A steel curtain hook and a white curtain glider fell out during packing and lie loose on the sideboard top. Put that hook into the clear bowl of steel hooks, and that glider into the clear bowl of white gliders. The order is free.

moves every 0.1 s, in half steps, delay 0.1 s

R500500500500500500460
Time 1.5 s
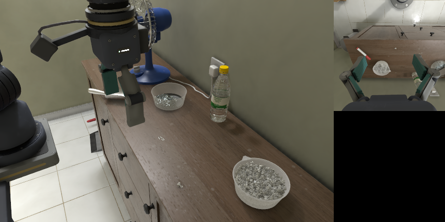C535 R482562332500600500451500587096e413482350

R503508503500504500460
R506522506500510500460
R510540513500518500500
R519558521500528500460
R526568525500532500460
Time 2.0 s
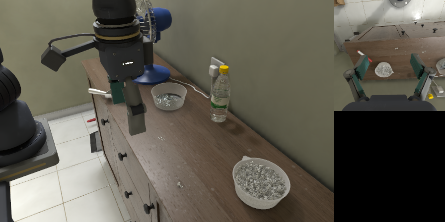C535 R485571335500600500463500593081e419482349

R527570526500534500460
R529570531501536499460
R529572531500536497460
R530572532499536499467
R530570532500536500500
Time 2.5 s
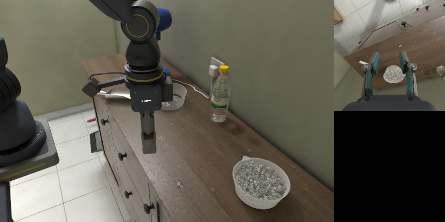C535 R493591343500600500496500600035e437485347

R532570531501536499500
R532570531501538499500
R529570531500538500500
R529572531499536499500
R529572531500536497500
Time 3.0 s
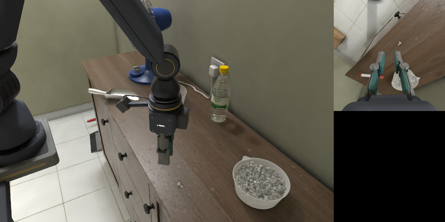C535 R501611352499600500531501595021e458494351

R529572528501536499500
R526570525501534499500
R523568522501534499500
R519558518500528500500
R511542511499520499500
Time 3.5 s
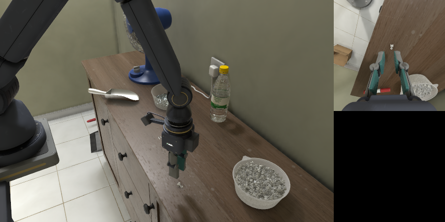C535 R508631359499600500561501579021e473507358

R506522506
R503508503501504499500
hold
hold
hold
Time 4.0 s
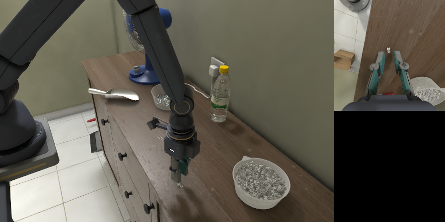C535 R508633359500600500564500577021e475509359

R499508499
R500520497
R501530496
R501536496
R500530497
R499520499
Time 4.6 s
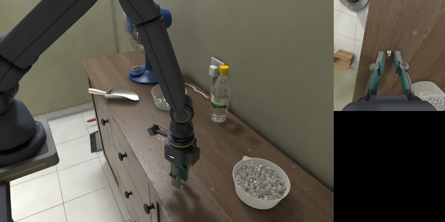C535 R509640358500600500564500577021e480515358

R500510500
hold
R501500501500498500490
R500500500500498500486
R500500500500500500500
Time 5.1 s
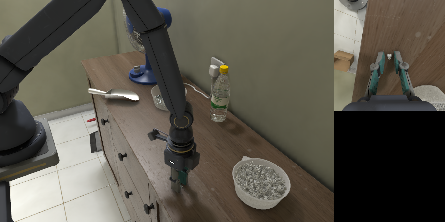C535 R509642358500600500563500578021e481516358

hold
hold
hold
hold
hold
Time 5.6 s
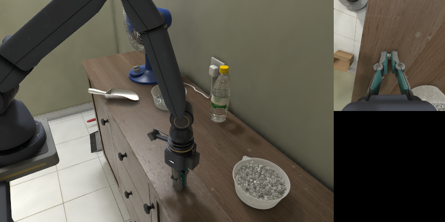C535 R509642358500600500563500577008e481516358

R500498500500500500497
R500486500
R500474500
R500470500
R499472499
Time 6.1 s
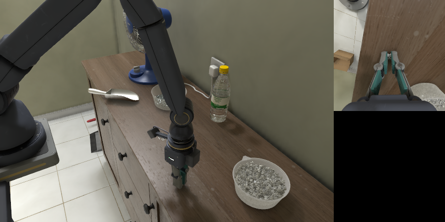C535 R509638358500600500563500577008e478512358

R500482500
R500494500
hold
hold
R510490498500496500500
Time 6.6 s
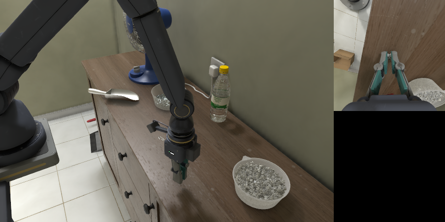C535 R509635358500600500563500577007e477510358

R524478498500492500500
R544470495500488500500
R562464493500484500500
R581464492500480500500
R592470492500478500500
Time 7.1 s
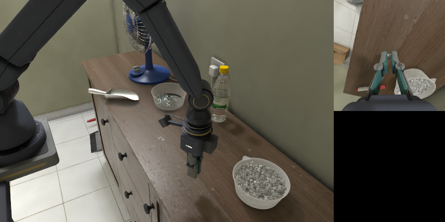C535 R525626357500600500551500586007e477511356

R597478492500476500500
R600486491499476499500
R600494491499480499500
R599502490500484500500
R586514492501490499500
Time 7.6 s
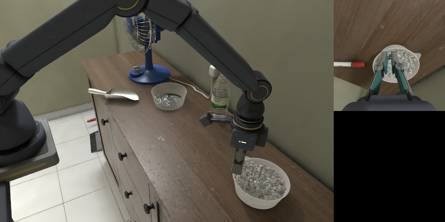C535 R550623355499600500535501594007e488526353

R571524493
R551526496
R530524498500500497514
R514516500
hold
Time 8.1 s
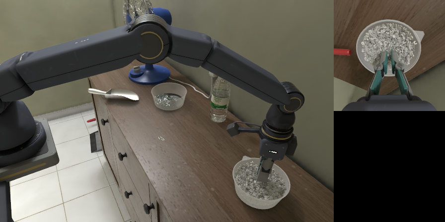C535 R561629353499600500533500594007e494541352

R500502500
hold
hold
hold
hold
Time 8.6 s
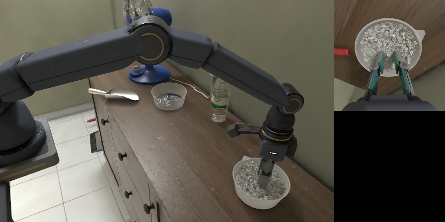C535 R561630353500600500533500594022e494541352

hold
hold
hold
hold
hold
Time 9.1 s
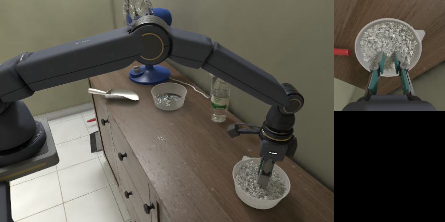C535 R561630353500600500533500594022e494541352

hold
hold
hold
hold
hold
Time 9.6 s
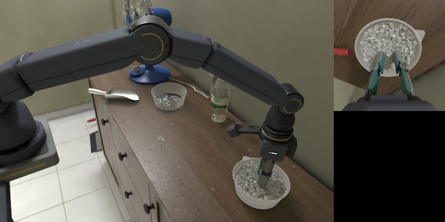C535 R561630353500600500533500594022e494541352

hold
hold
hold
hold
hold
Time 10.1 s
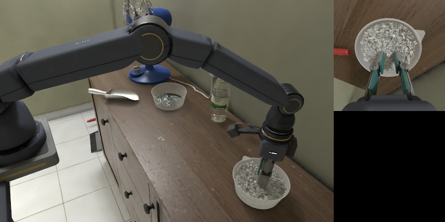C535 R561630353500600500533500594022e494541352

hold
hold
hold
hold
hold
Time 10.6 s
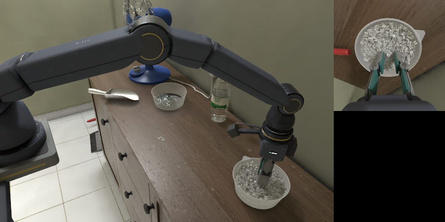C535 R561630353500600500533500594022e494541352

hold
hold
hold
hold
hold
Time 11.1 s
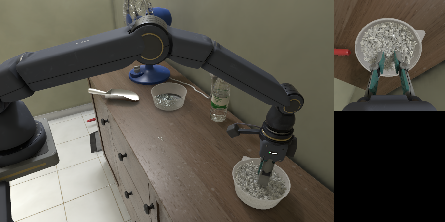C535 R561630353500600500533500594022e494541352

hold
hold
hold
hold
hold
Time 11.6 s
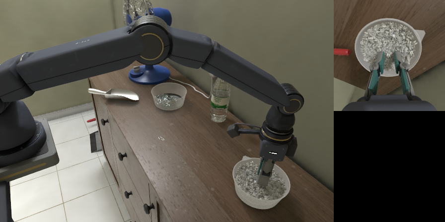C535 R561630353500600500533500594022e494541352

hold
hold
hold
hold
hold
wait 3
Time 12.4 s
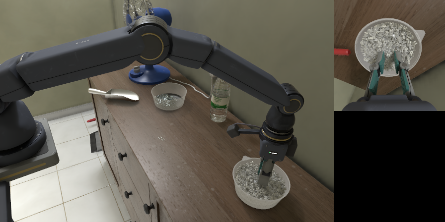C535 R561630353500600500533500594022e494541352

hold
hold
hold
hold
hold
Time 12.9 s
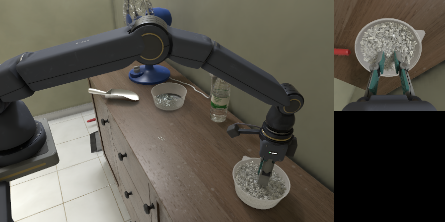C535 R561630353500600500533500594022e494541352

hold
hold
hold
hold
hold
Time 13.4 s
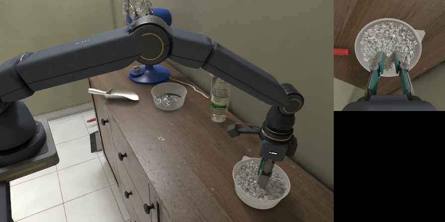C535 R561630353500600500533500594022e494541352

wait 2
R493490507500496500500
R483480517500490500500
R469472532500482500500
R454470545500476497487
R439472557500470497500
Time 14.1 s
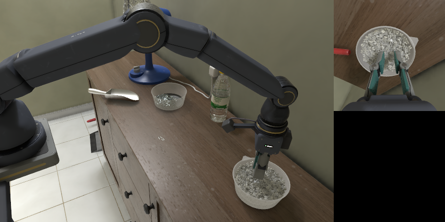C535 R556625358501600500523500597022e489530355

R430478566501466499500e463434517
R427486569500466500500
R427494572500466500500
R426500570501466499500
R426504570501466499500
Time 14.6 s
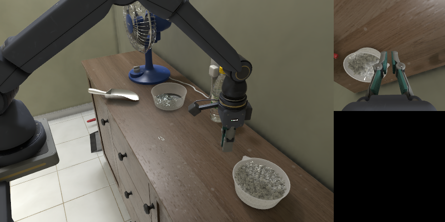C535 R535621379503600501488499599007e479515362

R426508570500466500500
R426512570500466500500
R427518572501466499500
R429522570501464499500
R430528566501466499500
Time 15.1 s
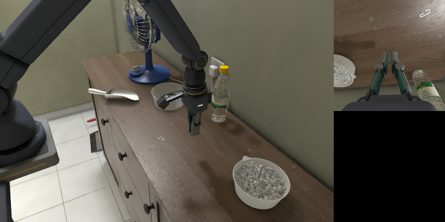C535 R514625398504600503456499590007e473510371

R432534565501466499500
R440540556501470499500
R453542546500474500500
R469536532500480500500
R480526517501488499500
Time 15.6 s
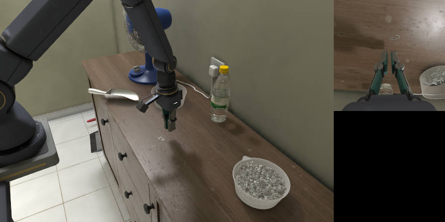C535 R500634411505600504435500576007e471514383

R492514506501494499500
R499504501500498500500
hold
hold
hold
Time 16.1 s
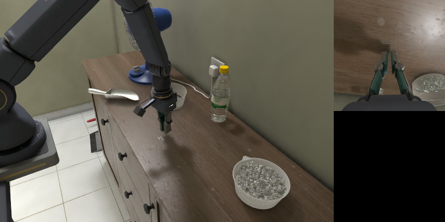C535 R499637413505600505432500573007e471515384

hold
hold
hold
hold
hold
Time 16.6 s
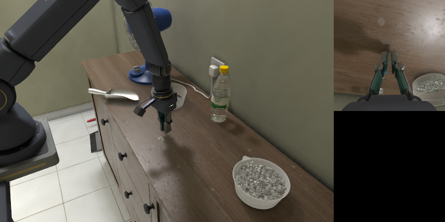C535 R499637413505600505432500573007e471515384

hold
hold
hold
hold
R500512494
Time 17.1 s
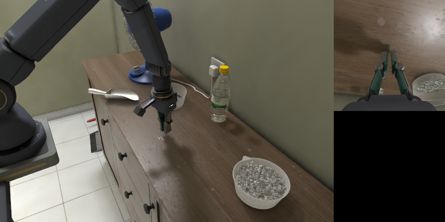C535 R499637413505600505432500573007e471515384

R500522492
R500526494
R500524497
R497514494500506500500
R493506490500516500500
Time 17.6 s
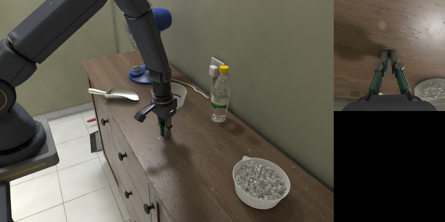C535 R499642412505600505432500574007e473518385

R491508486500526500500
R490508485499534501500
R488508483497538503500
R488508486499538501500
R488508486499538501500
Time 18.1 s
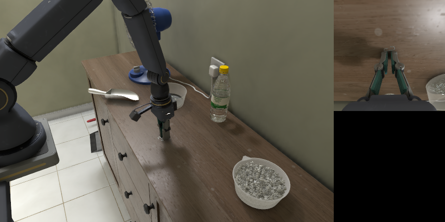C535 R498642409507600503459500591007e470517388

R487508487499538501500
R486508489499538501500
R484508490499540501500
R484508490500540503500
R483508492500538503500
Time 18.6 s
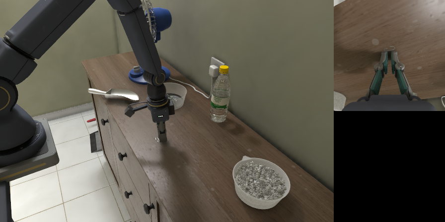C535 R495642407508600501494499600007e467516391

R479508493499538501500
R477508495499538501500
R473508499500538503500
R466508500500536500500
R453508508500524500500
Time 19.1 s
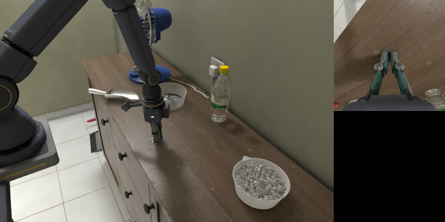C535 R491642406507600499526500597007e462515396

R442508516
R445508519500490503500
R458508518500472503500
R466508515500462503500
R472508509500462500500
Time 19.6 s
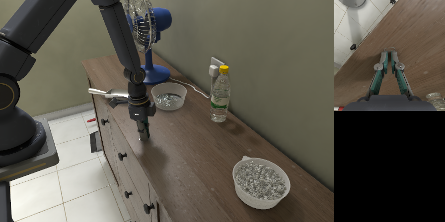C535 R480642410507600499519500598007e456514399

R477508506500462500500
R476508505500462503500
R480508503500462503500
R482508502499460501500
R482508502499460501500
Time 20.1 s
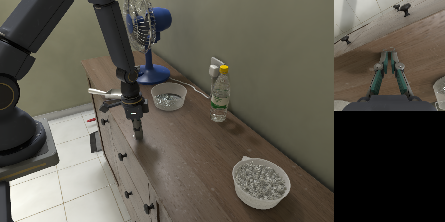C535 R475642411507600501483500599007e456513399

R480508500501464501500
R483508497501470501500
R486506497499476501523
R493504499499486501500
R499498501
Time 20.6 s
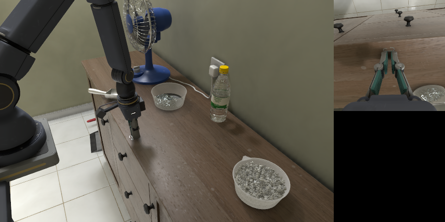C535 R472642411507600503457500590007e456512398

R501490501497500509500
R500482500493498513500
R484486493494484509500
R470492485499466504500
R476496488499442501500
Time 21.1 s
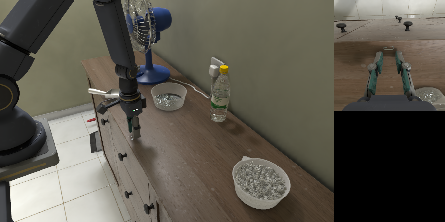C535 R470639410500600500448500586030e457510394

R493500496500420500500
R500500500500404500500
R500500500500398500500
R500500500500396500500
R500500500500398500500e524504478
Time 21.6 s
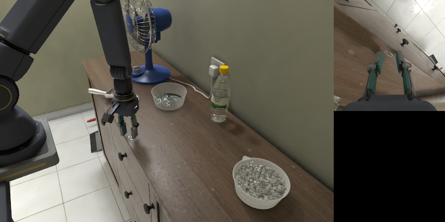C535 R468639409500600500400500509030e460510391

R500500500500410500500
R500500500500426500500
R500500500500458500500
hold
R500500500500498500500
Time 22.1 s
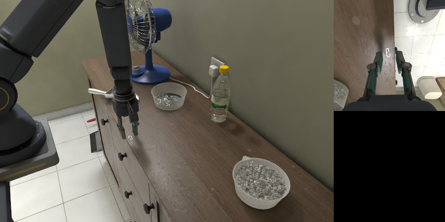C535 R468639409500600500410500456030e464511387

hold
hold
R497506497503502491500
R493512496508500483500
R491512494511498480500
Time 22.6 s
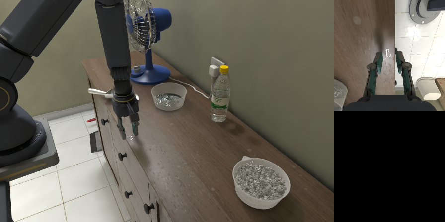C535 R467640409504600502410505456030e455510396

R493510496511500480500
R497508500511500477500
R499512501512498473500e389554574
R497512500511498474500
R496508496508498483500
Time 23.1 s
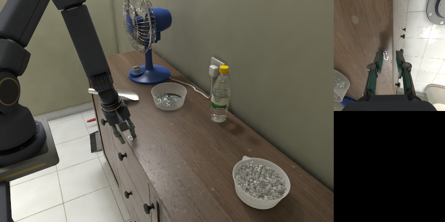C535 R466643408525596513415528456030e424521418

R493504496503498491500e476520513
R494504497500500497500e496504504
Re501502501
hold
R499502499499500501470
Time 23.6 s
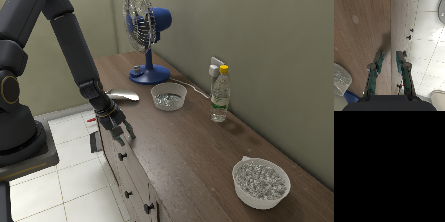C535 R465644408531594516417535457030e421524420

hold
hold
hold
hold
hold
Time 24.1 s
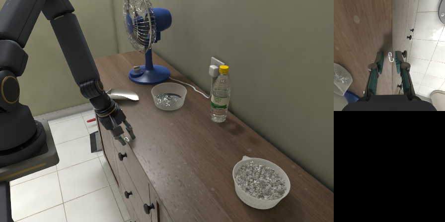C535 R466643408532593516417536457021e421524420

hold
hold
hold
hold
hold
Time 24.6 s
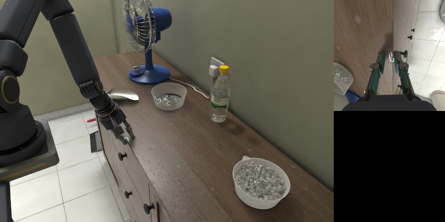C535 R466643408532593517417537457020e420524420

R490504496
R489504495e515490493
R487502493e520486491
Re518486490
R487500493
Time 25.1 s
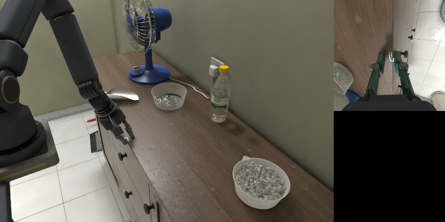C535 R466643408533593517418537458020e421524420

R487498493e521482487
Re524478484
R490492496
R494476497e525456469
R510466504e532446459
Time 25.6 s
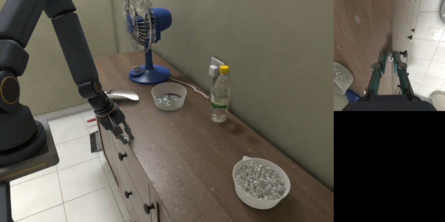C535 R465641407532593516417536457001e425518416

R524476512
R526480514
R516488510
R506496503
hold
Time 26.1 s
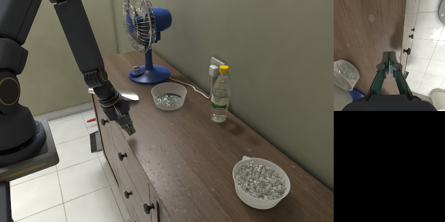C535 R469636410530594516417534457001e430512410

hold
R506490508499496501500
R513478518497490503500
R526466531496486504500
R540456542494480506500
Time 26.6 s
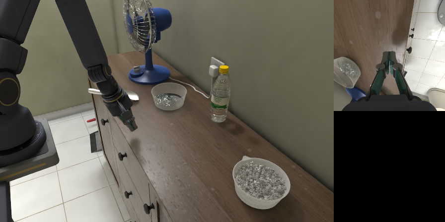C535 R472632413528595516419532451001e434507404

R553450552492476506500
R563446558492474506500e595476408
R567448563492472506500e592496419
R566454564492472509500e580514444
R566462567492472509500e569530472
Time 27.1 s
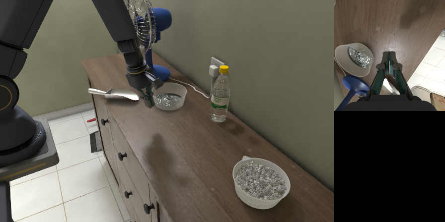C535 R489618430518598513432522430001e457502384

R565470571493472507500e562544493
R563484575492472506500
R563498578492474506500
R558518581492474506500
R548540580493472504500
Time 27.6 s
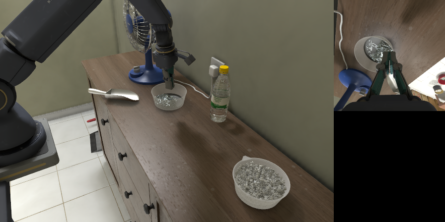C535 R506615451507599507452510413001e472521389

R532562570493472504500
R518576562493472504500
R506578548493476504500
R499572535494480503500
R497554523496484501500
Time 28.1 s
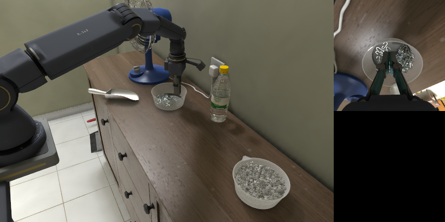C535 R510634466501600501474501404001e474552405

R496534513497490500510
R496518507499496501507
R500508503500498500500
hold
hold
